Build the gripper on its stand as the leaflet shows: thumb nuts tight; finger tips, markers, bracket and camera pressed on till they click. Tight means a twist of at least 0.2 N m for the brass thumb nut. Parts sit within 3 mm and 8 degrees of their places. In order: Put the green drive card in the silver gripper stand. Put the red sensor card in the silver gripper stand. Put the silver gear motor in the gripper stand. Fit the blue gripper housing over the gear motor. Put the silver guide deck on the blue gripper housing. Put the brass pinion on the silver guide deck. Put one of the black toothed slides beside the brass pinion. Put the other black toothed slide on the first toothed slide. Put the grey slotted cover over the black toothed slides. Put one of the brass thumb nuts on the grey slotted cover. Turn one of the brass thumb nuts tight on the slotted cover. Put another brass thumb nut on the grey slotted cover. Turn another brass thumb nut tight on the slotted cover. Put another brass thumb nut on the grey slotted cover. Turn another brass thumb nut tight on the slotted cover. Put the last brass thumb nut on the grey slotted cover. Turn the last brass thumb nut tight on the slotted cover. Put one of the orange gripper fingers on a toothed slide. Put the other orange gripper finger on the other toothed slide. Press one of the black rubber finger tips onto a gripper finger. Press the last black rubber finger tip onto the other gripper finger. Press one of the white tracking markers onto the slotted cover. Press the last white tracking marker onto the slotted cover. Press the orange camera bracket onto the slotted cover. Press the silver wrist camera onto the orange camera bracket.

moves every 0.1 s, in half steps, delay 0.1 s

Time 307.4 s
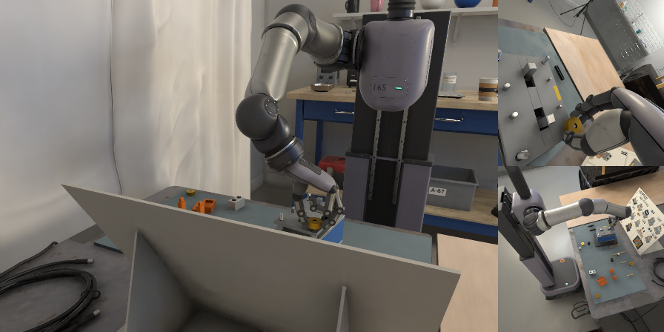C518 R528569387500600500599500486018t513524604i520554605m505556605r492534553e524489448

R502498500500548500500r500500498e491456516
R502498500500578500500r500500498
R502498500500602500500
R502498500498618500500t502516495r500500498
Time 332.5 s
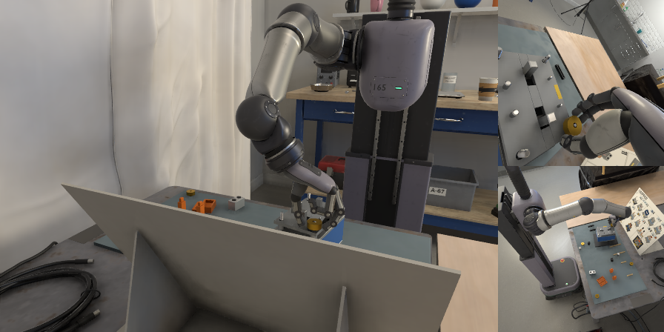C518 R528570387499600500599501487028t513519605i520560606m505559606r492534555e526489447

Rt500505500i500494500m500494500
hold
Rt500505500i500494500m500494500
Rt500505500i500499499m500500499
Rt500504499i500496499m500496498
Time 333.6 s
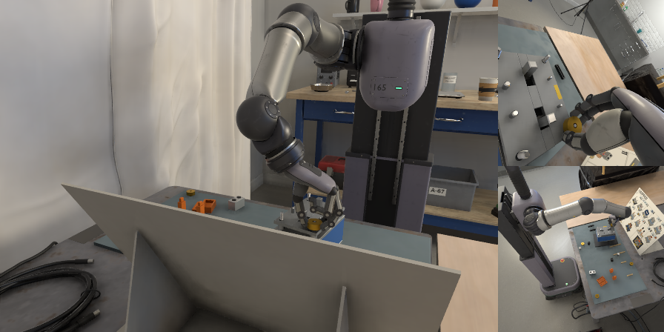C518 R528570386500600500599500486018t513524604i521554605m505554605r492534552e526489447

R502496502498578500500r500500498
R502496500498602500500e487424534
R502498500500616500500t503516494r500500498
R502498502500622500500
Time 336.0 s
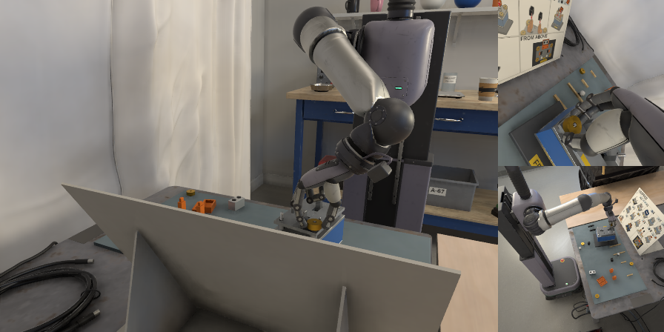C518 R529570386500600500407500537023t513522605i521557606m505557606r491536547e534491443

Ri499502500m500502500
R500496502500496502500i499500500r501499505
R500488502500478502500m500499500r501499504
R500478500500452500500r500499504
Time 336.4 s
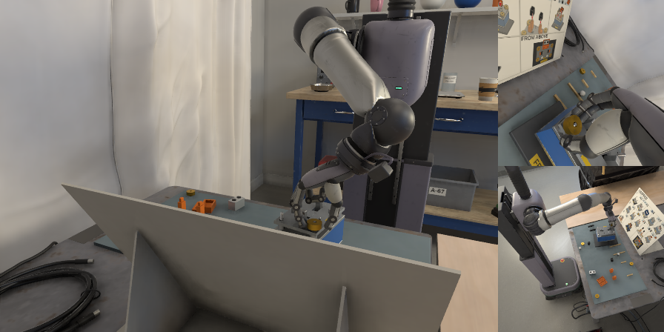C518 R529570386500600500407500537029t513519605i520560606m505560606r491535551e534491443

R502472500500420500500
R502472502500398500500r500500502
R501480504500384500500
R501488504500378500500
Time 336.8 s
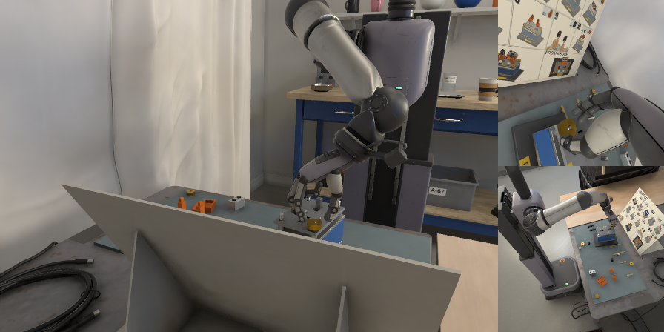C518 R529566386499600500400499497029t513519605i520560606m505560605r491534555e529482447

R502496502500376500500
R504498503500378500500
R504498503500378500500
R502498502500380500500
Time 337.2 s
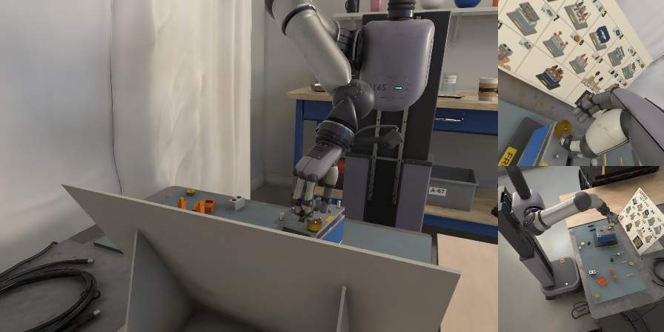C518 R529565386500600500429499429029t513519605i520560606m505560605r492534556e519474456

R502498502500394500500
R502500502500408500500e495482515
R504502503502418498500
R500498498500426500500
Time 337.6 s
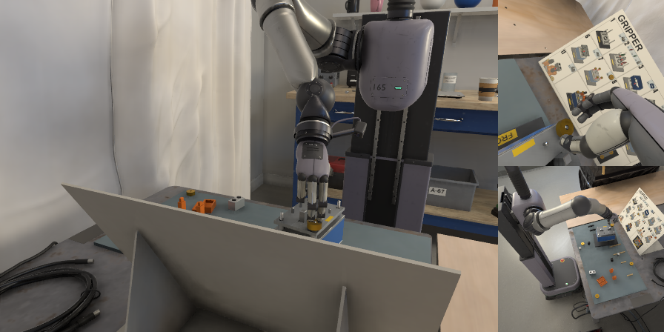C518 R529565387500600500488500401029t513519605i520560606m505560605r492534556e513472463

R498490491496436501500
R499488494496440501500
R500494500500440500500
R500500502502424498500
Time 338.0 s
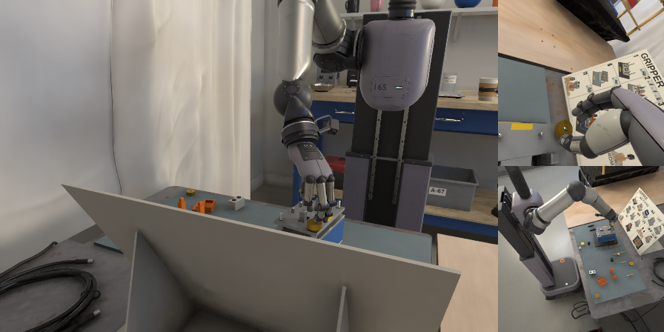C518 R529565386499600499530499405028t513519605i520560606m505559605r492534556e529465455

R502500502502402500500
R504508503502386500500
R502516502502380500500e497592463
R501524504502396500500
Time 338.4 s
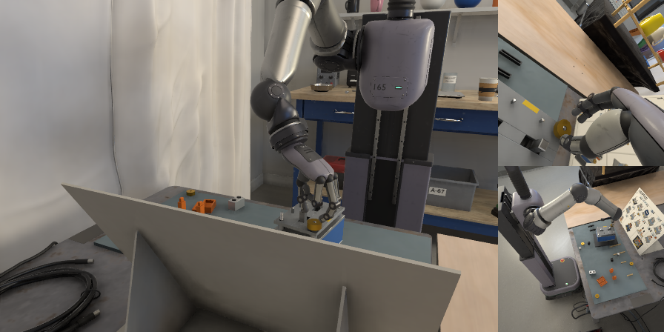C518 R529565386499600499575500434028t513519605i520560606m505559605r492534556e530472450

R502526502502416500500
R502518502500448500500
R504510503500474500500
hold
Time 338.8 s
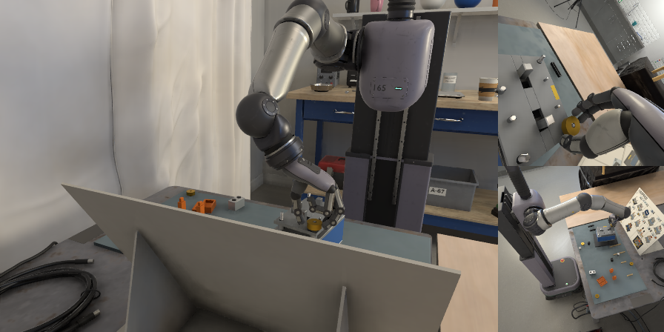C518 R528570386499600500598501483028t513519605i520560606m505559605r492534556e530487445

hold
R502498500
Rt500503500i500496500m500497500
Rt500505500i500494500m500495500
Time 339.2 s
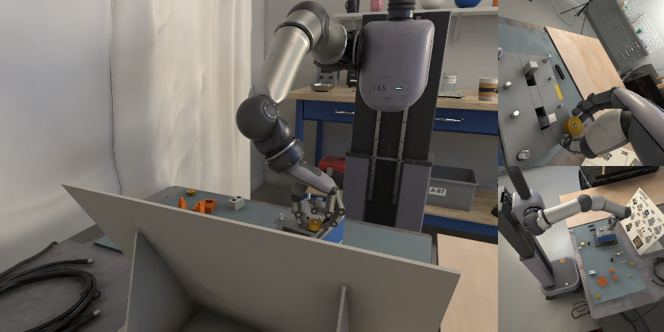C518 R528570387500600500599500486028t513519605i520560606m505559605r492534556e530488445

Rt500505500i500494500m500495500
Rt500505500i500493500m500494500
Rt500501499i500497499m500498499
Rt500507498i499495498m500496498r500500499
Rt501514495i499493497m500493496r500500497
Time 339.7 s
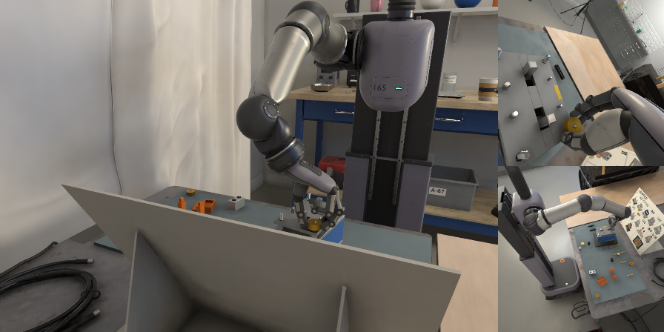C518 R529570386500600500599500486020t513522605i520554606m505555606r492534556e530488445

Rt501517494i498491497m499492496
Rt501516495
R502498500500518500500m499491497r500500498
R502496500500542500500r500500498
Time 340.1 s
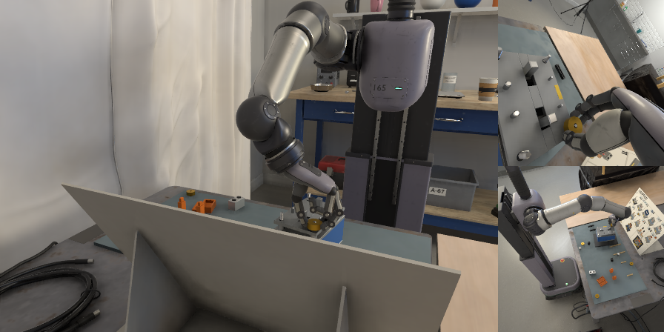C518 R528570387500600500599500486018t513524604i520554605m505555605r492534553e530489445

R502496498500578500500r500500498
R502496500498608500500m500492497r500500498e496416528
R502496498498628500500
R502496500498634500500r500500498
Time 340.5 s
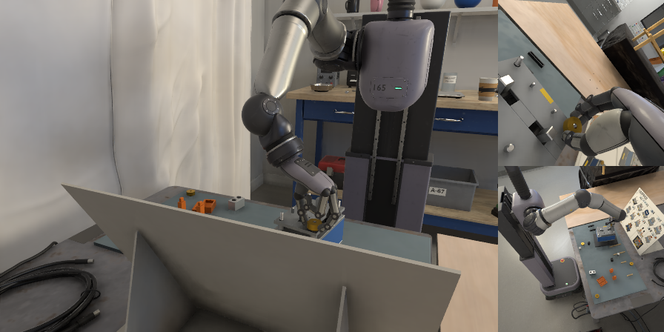C518 R529570386500600499581500441018t514524604i520554605m505554605r492534550e529479448

R500498502500612500500
R500498502502584500500e469474532
R504502503502562500500r500501498
R505502505502552500500e396542558
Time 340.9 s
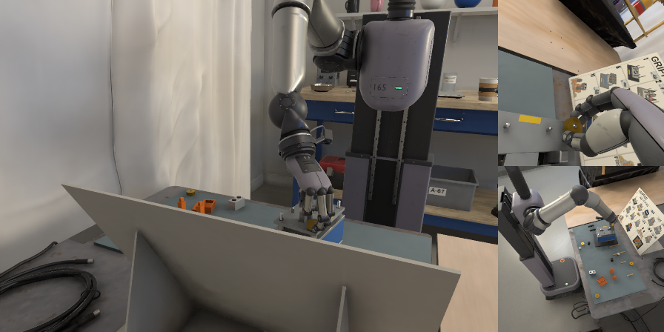C518 R529570386500600499529499404018t513523604i520553605m505554605r492534549e526469454

R501498504502548498500e396560558
R500498502500560500500
R500498502500588502500m500491497r500501500
R500498500498614502500
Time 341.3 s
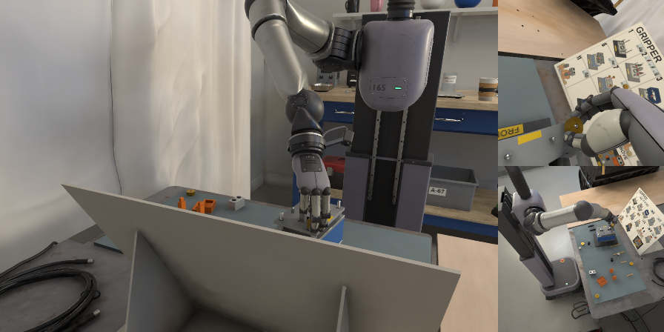C518 R529570387500600501495501400018t512525604i520553605m505556605r492535547e510477463

R500498500498630502500
R500498500498636502500
R502498500498638502500
R502498502500638502500
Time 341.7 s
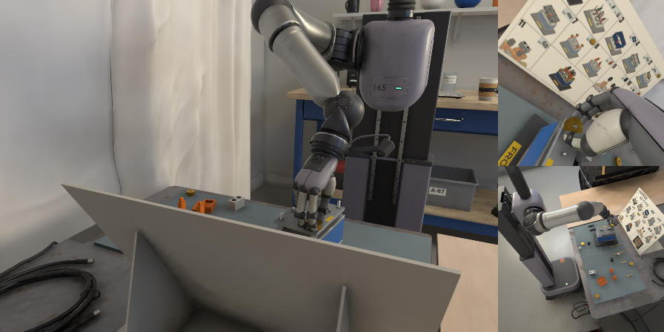C518 R529570386501600500426501433018t513524604i520554605m505555605r492536547e513483458

R502498502500636502500
R502498502500628502500
R504498503500606502500
R504498503500576500500t501510498i499495499m500495499
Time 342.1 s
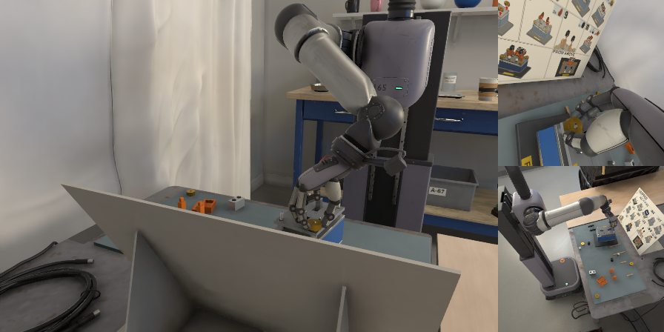C518 R529570386500600499400500507018t513524604i520553605m505555605r492536547e525489447

R504498503500542500500t500502500i500499500m500499500
Rt500499500i500501500m500501500
R504498503t500497500i500502500m500502500
Rt500496499i500503499m500503499
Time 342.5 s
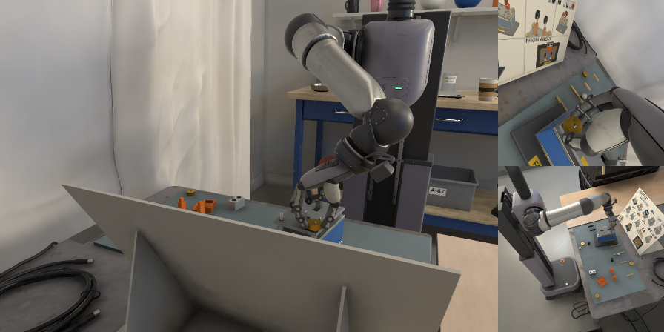C518 R529570386500600500405500533021t513523604i520555606m505556606r492536547e530494444

Rt500497500
Rt500499500i499502500
Ri499501500m500501500
hold
Re513486495
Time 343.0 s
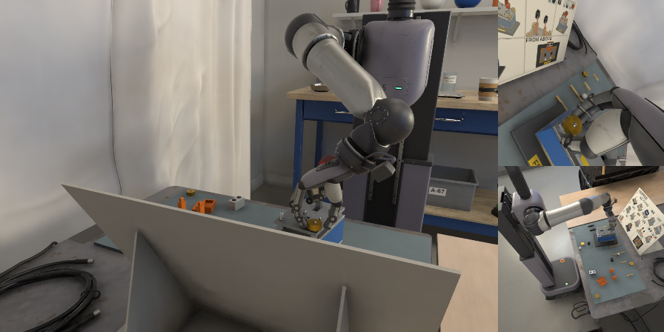C518 R529570386500600500405500532026t513520604i519559605m505559605r492536547e530494444

Re522474494
Ri500501500r500499502e535464491
Rt500499500r500499503e538464492
R502494500500494500500r500499504e538464492
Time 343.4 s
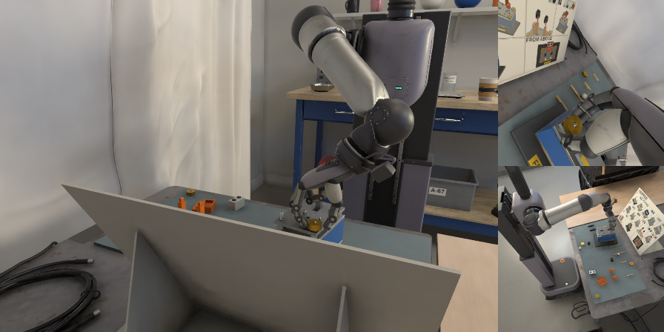C518 R529570386500600500405500532026t513520604i519559605m505559605r492535548e533491443

R500486500500476500500r500499504e518456504
R500476502500450500500r500499504
R500472502500418500500r500499504
R501472504500396500500
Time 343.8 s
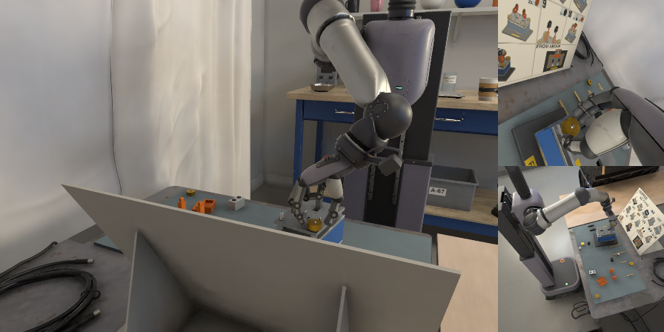C518 R529568386500600500401500514027t513519604i519559605m505559605r492534553e537483443

R501480504500382500500
R504490503500378500500i501500500
R504496503500378500500
R504498503500378500500
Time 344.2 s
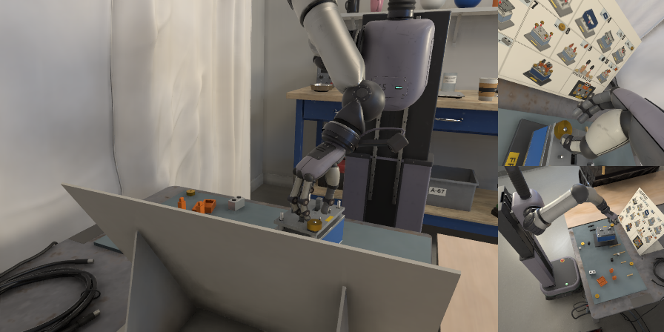C518 R529565386500600500416500446027t513519604i520559605m505559605r492533555e530471451

R502500502500378500500
R502500502500376500500
R502500502500376500500
R500498502500378500500
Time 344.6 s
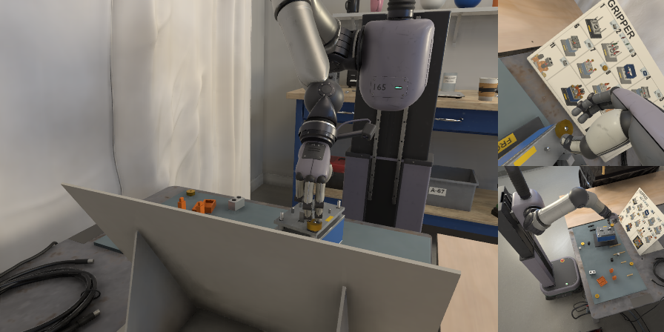C518 R529565387500600500476500403027t513519604i520559605m505559605r492533555e521468459

R500496500500378500500
R500496498500378500500
R502498500500376500500
R502502502502376500500e508560463
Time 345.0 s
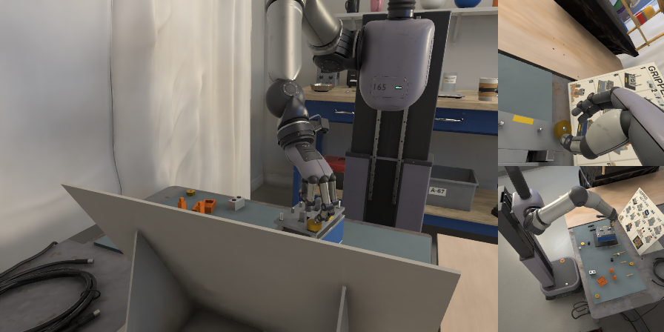C518 R529565386499600499548500412027t513519604i520559605m505559605r492533555e522467457

R501512504502378500500
R502520502502384500500
R504524503502402500500
R502524502502428500500
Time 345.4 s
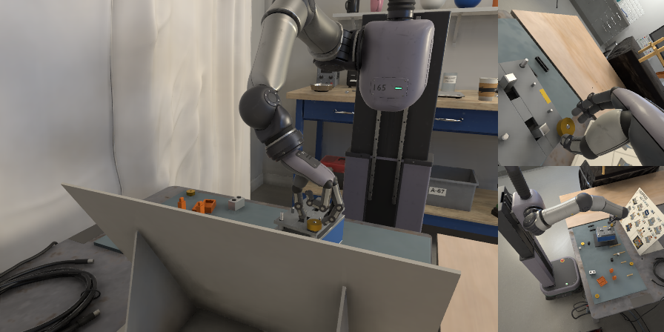C518 R528567386499600499594500467027t513519604i520559605m505559605r492533555e523480451

R504514503500460500500
hold
R504500503500496500500
hold
